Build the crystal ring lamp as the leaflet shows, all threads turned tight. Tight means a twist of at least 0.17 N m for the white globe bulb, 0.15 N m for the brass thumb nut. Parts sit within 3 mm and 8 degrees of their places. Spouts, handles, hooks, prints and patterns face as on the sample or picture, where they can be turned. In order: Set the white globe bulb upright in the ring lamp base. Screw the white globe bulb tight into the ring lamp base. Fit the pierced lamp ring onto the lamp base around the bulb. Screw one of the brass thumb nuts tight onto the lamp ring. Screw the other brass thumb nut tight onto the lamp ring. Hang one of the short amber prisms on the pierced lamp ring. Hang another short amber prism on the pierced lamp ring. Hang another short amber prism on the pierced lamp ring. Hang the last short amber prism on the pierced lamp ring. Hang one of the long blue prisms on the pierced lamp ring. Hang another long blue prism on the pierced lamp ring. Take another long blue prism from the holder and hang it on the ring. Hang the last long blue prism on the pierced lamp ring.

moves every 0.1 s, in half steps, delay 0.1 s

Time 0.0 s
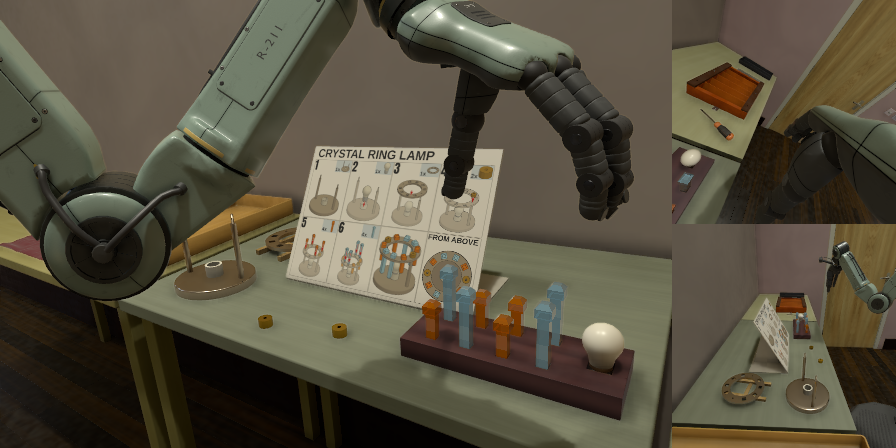C517 R537528352510600500568493427115t519487648i527625649m505626650r484626645e446531355

hold
Rm500498500
Ri497500500m500477498r500488501
Ri495500500m501448482r500451492
Ri493500499m502436455r502430465
Rm502454450r503440438
Rm502480464r504472445
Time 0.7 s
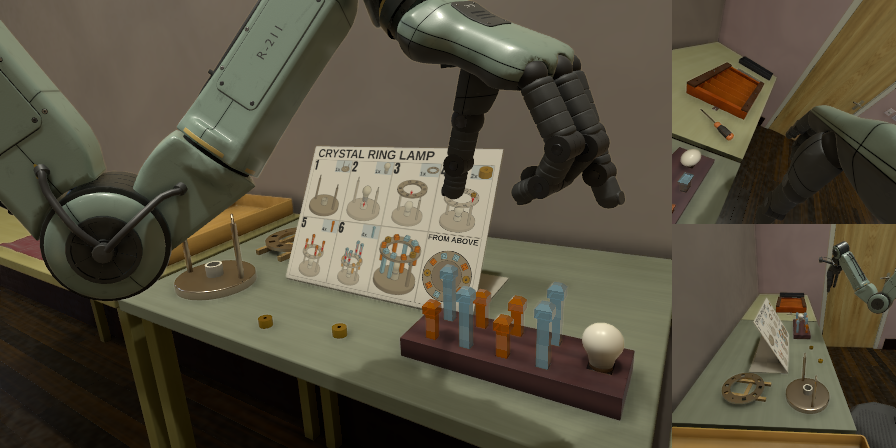C517 R537528352510600500568493427086t519487648i521622649m506563618r484563624e446531355

Rm501495486
Rm500498492r500500491
Ri500501500m500500494
R507508504t500503501i500497500
R518522513500498503500t500507501i500494500
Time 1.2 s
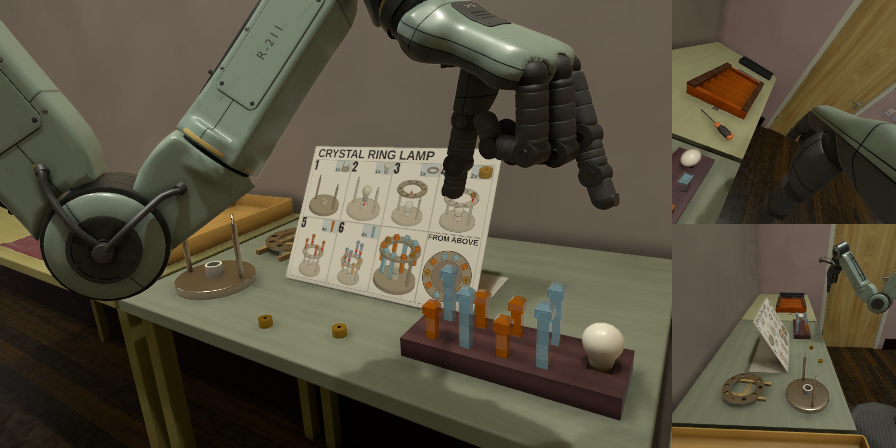C517 R537528352510600500568493427080t520487647i520621650m508552591r487548580e446531355

R533540526500494503500t500510501i500491500
R547556538500492503500t500511500i500490500
R557566545500492503500t500510500i500490500
R561570546500492503500t500510500i500489500
R561572546500490503500t500511500i500489500
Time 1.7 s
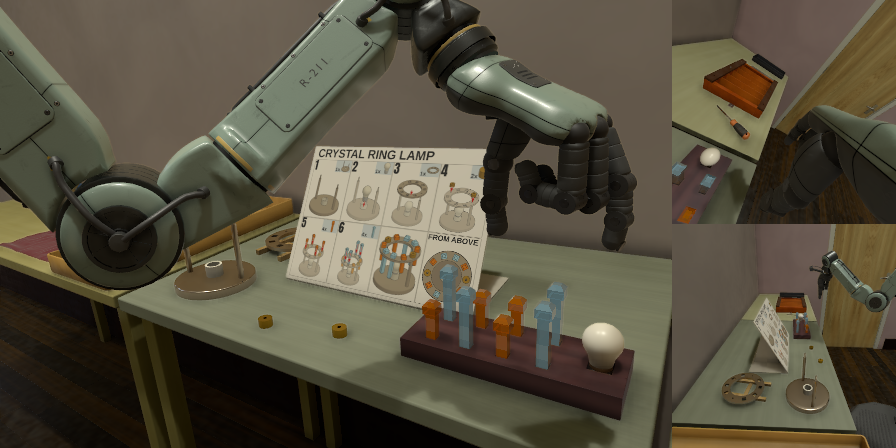C517 R547540360506600500572495431060t520501649i520607650m508553589r487548580e449530357

R560570548500490503500t500511500i500495500
R560570548501490504500t500510500i500495500
R560570548500492503500t500504500i500494500r500500499
R556572543501492501500t501516499i502480498m500499497r500500497
R550576538501492501500t500501500i499500500m500499500r500501500
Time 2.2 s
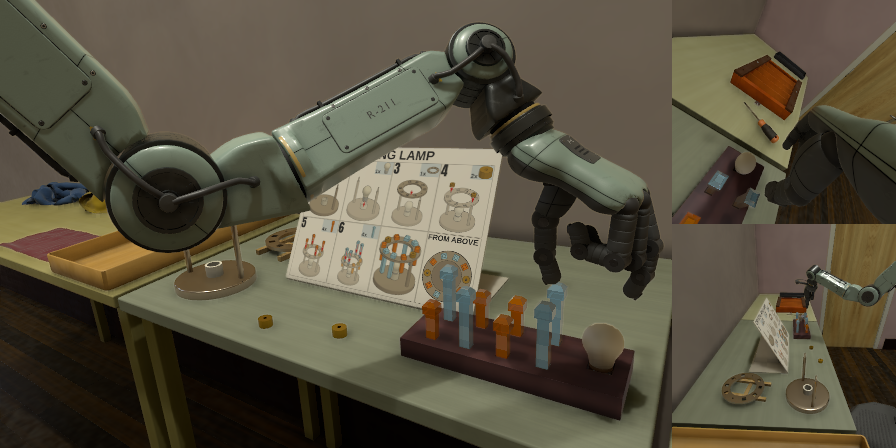C517 R565562374501600499578499438039t520516649i520594650m508553589r487548580e458524362

R533566526500494500500i499505500m500500501r500500501
R515550513t499494500
R504532504
hold
hold
